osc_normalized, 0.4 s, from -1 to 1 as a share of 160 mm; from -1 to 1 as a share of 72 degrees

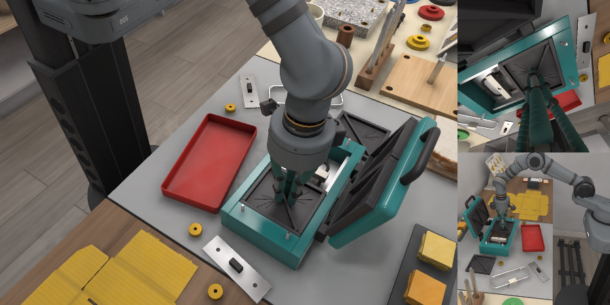R 637 -126 69, 0 0 -100, 27 -96 0, 13. Base. Camera 748 -508 647, -35 54 -77, 84 55 1

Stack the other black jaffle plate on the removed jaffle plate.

[0.004, 0.041, 0.250, 0.000, 0.000, 0.000, 0.88, 0.000, 0.000, 0.000]
